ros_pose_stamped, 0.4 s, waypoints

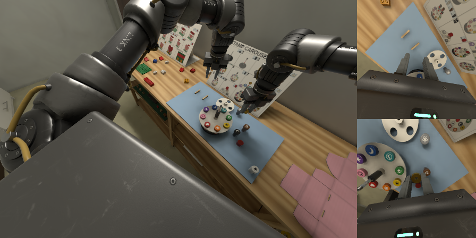R 580 -45 151, 0 0 -100, 61 -79 0, 25. L 681 188 187, 12 5 -99, 36 -93 0, 35. Camera 110 38 597, 47 30 -83, 54 -84 0
right_pose: {position: {x: 0.5798, y: -0.0454, z: 0.1511}, orientation: {x: 0.947, y: 0.321, z: 0.000, w: 0.001}}
right_gripper: {position: 0.0249}
left_pose: {position: {x: 0.6806, y: 0.1881, z: 0.1872}, orientation: {x: -0.981, y: -0.181, z: -0.065, w: 0.011}}
left_gripper: {position: 0.0351}

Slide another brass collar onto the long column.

right_pose: {position: {x: 0.5187, y: 0.0640, z: 0.1987}, orientation: {x: 0.947, y: 0.321, z: -0.002, w: -0.001}}
right_gripper: {position: 0.0198}
left_pose: {position: {x: 0.7332, y: 0.2278, z: 0.1588}, orientation: {x: -0.993, y: -0.066, z: -0.099, w: 0.007}}
